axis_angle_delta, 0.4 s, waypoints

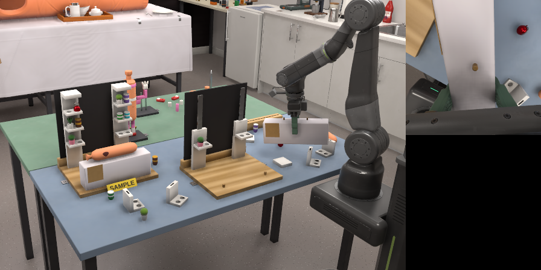R 378 19 907, -10 -8 -99, 65 -76 -1, 58. Base. Camera -827 1280 1607, 76 -52 -40, -55 -83 3

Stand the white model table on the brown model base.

position: -7.4 13.2 -2.1; rotation: 0.08 -0.03 1.00 21.0; gripper: 5.0
base: 0.0 0.0 0.0
